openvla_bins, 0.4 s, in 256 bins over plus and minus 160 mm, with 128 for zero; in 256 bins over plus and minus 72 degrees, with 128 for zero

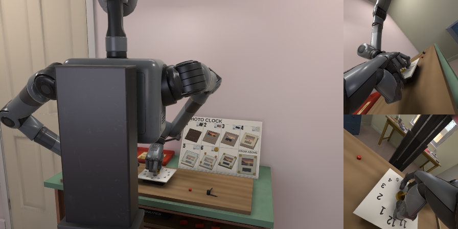R -71 272 1293, -1 98 21, -35 20 -92, 19, tips 17 22 108, 26 71 109, 6 44 74, -13 40 66. L -165 271 1282, 61 76 24, -79 62 3, 0, tips 23 -44 81, 23 -47 124, 6 -44 75, -13 -40 66. Base. Camera 1406, 1 -98 -21

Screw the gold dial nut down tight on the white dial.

130 129 126 129 48 111 52 128 128 128 128 128 128 128 128 128 128 128 128 128 128 128 128 128 128 0 128 128 128 128 128 128 128 128 128 128 128 128 128 128 128
